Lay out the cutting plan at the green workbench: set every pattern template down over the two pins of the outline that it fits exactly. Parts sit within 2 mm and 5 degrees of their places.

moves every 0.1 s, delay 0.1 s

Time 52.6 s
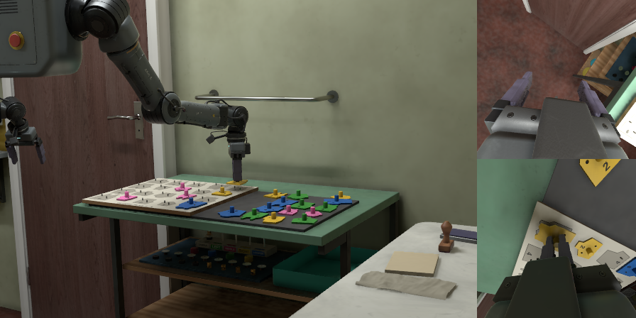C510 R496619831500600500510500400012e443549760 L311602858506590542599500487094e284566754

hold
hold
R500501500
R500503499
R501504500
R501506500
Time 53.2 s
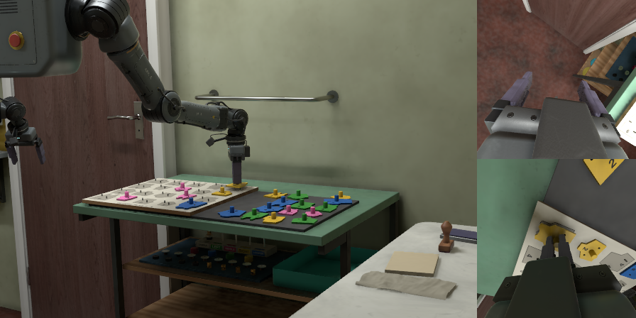C510 R496621832500600500510500400012e443548762 L311602858506591542599500487094e284566754

R500506500
R500506500
R500504500
hold
hold
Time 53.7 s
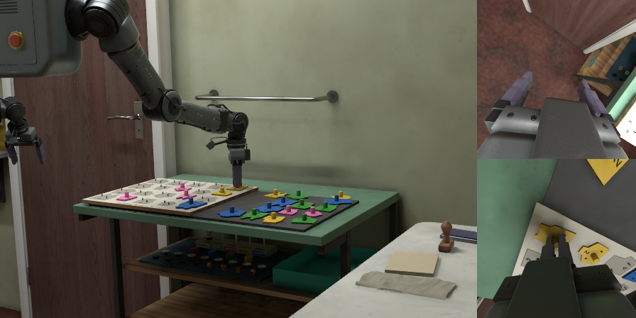C510 R496624832500600500510500400012e443547763 L311602858506591542599500487094e284566754

R500501499500500500518
hold
hold
hold
hold
hold
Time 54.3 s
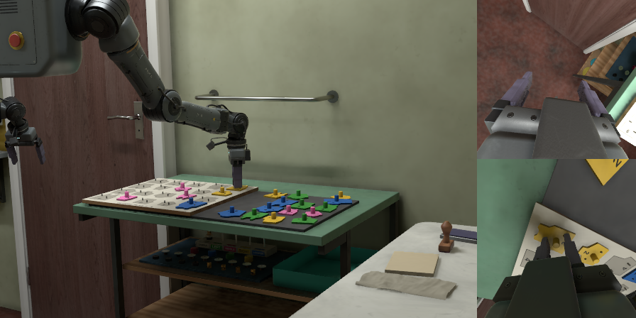C510 R496624832500600500510500400030e443547762 L311602858506591542599500487094e284566754

R500499500
R502493499
R508486495500499500500
R523484485500497499500
R538487475500495500500
R547493469500494500500
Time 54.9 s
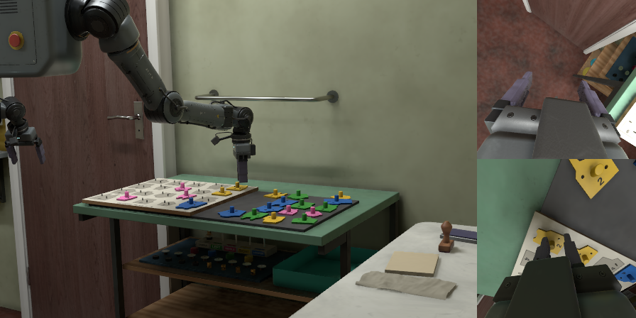C510 R503619827500600500513500401030e445548760 L311602858506591542599500487094e284566754

R550498468500494500500
R543503471500495500500
R535506476500496500500
R522509485500497500500
R511510493
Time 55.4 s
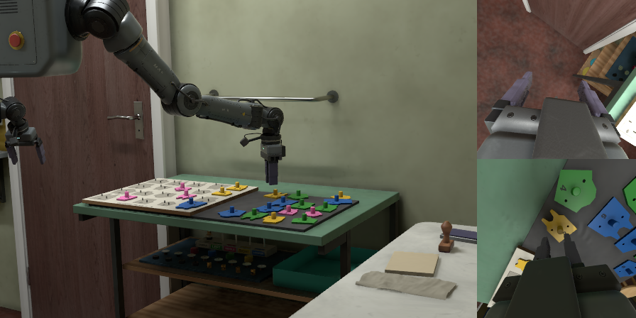C510 R526619813500600500522500402030e458543756 L311602858506591542599500487094e284566754

R503507498
hold
hold
hold
R500508500
R500515500500500500470
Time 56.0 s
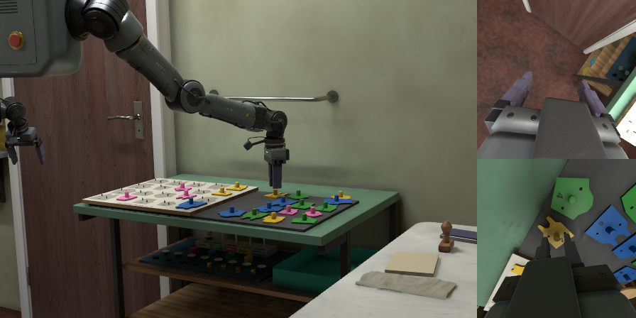C510 R528622812500600500523500403030e461540757 L311602858506591542599500487094e284566754

R500513500
R501507500
R500503500
hold
hold
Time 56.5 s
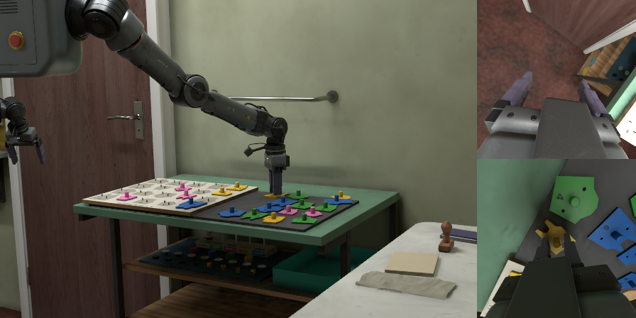C510 R528627812500600500523500403023e463537758 L311602858506591542599500487094e284566754

hold
hold
hold
R499492501
R496482503500499500500
R482475512500498500500
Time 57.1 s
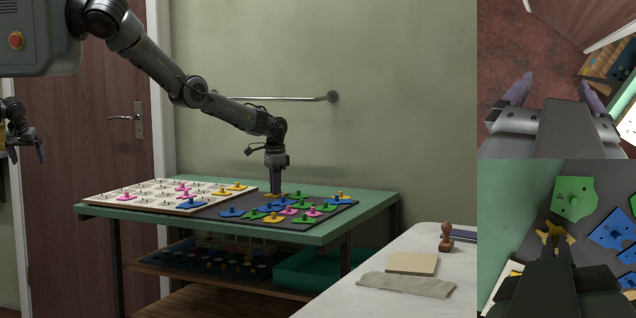C510 R528626812500600500523500403012e462538758 L311602858506591542599500487094e284566754

R467473521499496500500
R452482530499495500500
R446493535500495500500
R443499537500495500500
R444500537500494501500
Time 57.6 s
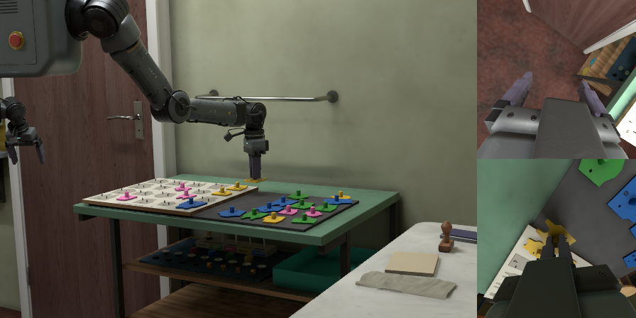C510 R508615824500600500530500405012e448548757 L311602858506591542599500487094e284566754

R444500537500494501500
R445500537500495500500
R445500537500495500500
R446501535500494500500
R453505531500495500500
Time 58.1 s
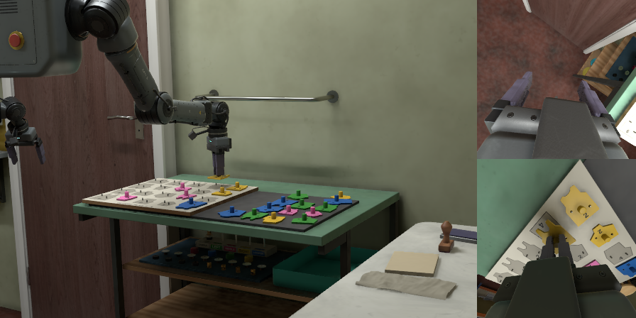C510 R477615843500600500539500408012e436549764 L311602858505591542599500487094e284566754

R462509525501496500500
R477511515
R489512506500499501500
R497507502
R500502501500500500500
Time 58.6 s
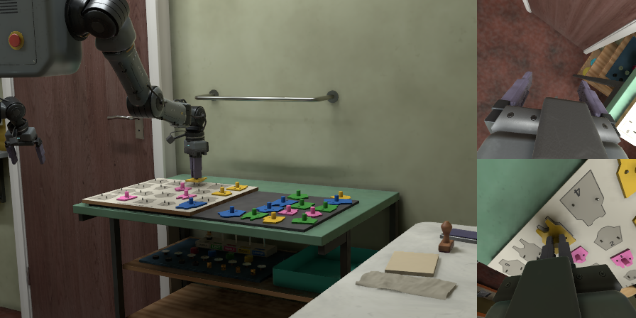C510 R460620854500600500545500411012e430544772 L311602858505591542599500487094e284566754

R500500500
hold
hold
R501501500
R501502500500501500500
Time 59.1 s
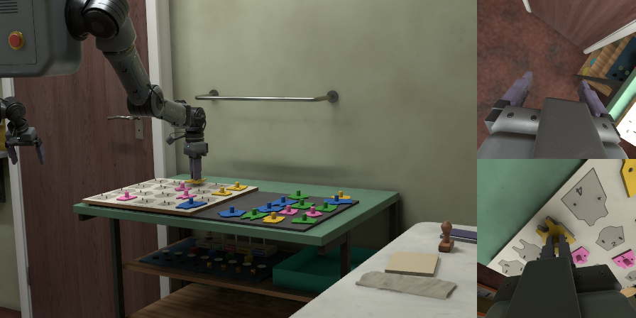C510 R459621854500600500545500411012e429544772 L311602858506591542599500487094e284566754

R500504500
R500506500
R500506500
R500506500
hold
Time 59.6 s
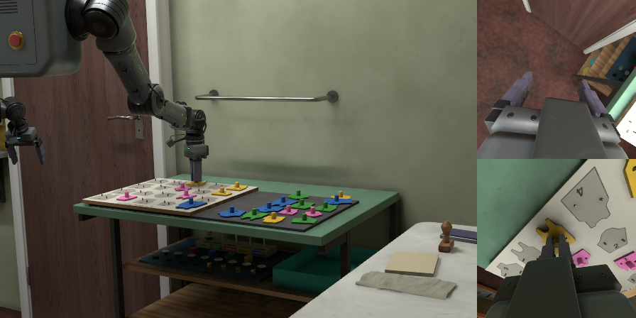C510 R460623854500600500544500410012e430543773 L311602858506591542599500487094e284566754

hold
hold
R500500500500500500518
hold
hold
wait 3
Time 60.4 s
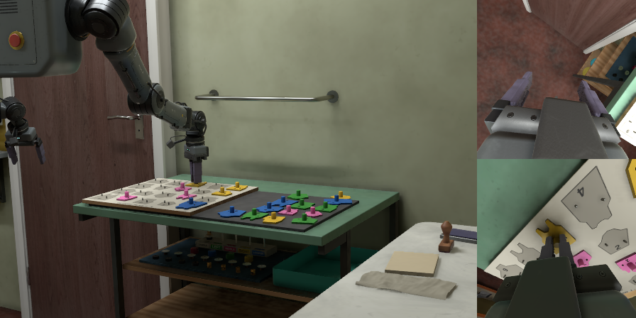C510 R460624854500600500544500410022e430543773 L311602858506591542599500487094e284566754

hold
hold
R501496498
R504489495
R515486485500502500500
R530487471500504500500
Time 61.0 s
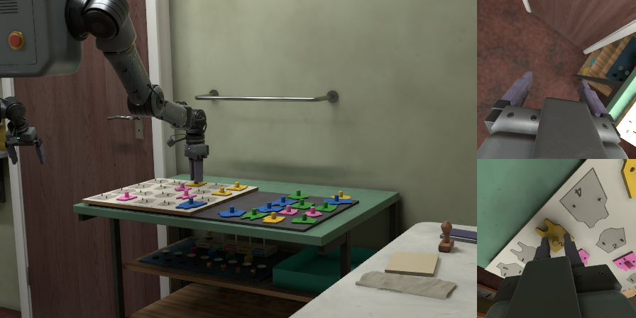C510 R460621853500600500544500410030e430544771 L311602858506591542599500487094e284566754

R541491459500505500500
R546496453500506500500
R547500452500506500500
R547500452499506500500
R548500452499506500500
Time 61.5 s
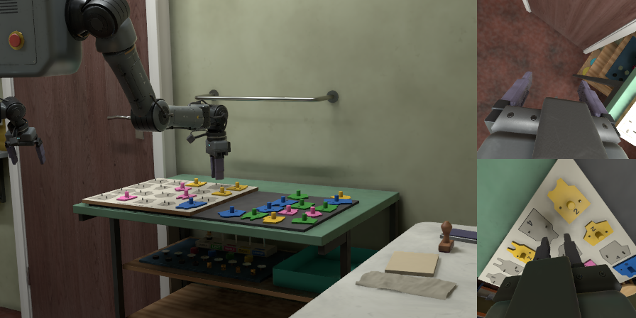C510 R482617833500600501536501407030e435554756 L311602858506591542599500487094e285566754

R548500452500506500500
R548500452500506500500
R547501452500506500500
R548500452500506499500
R547500452499506499500
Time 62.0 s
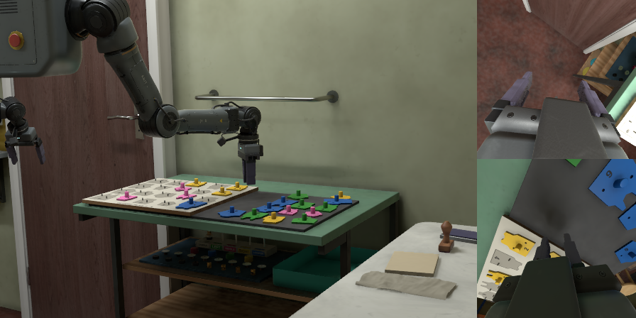C510 R509617807500600501525501403030e443557745 L311602858506591542599500487094e284566754

R543502455499505500500
R537505463500505500500
R527508473500504500500
R515510485
R506508494
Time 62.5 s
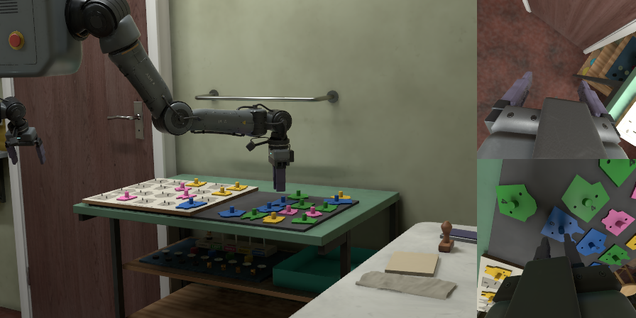C510 R531620785500600500515500401030e453554740 L311602858506591542599500487094e284566754

R502504499
hold
hold
hold
R500508500
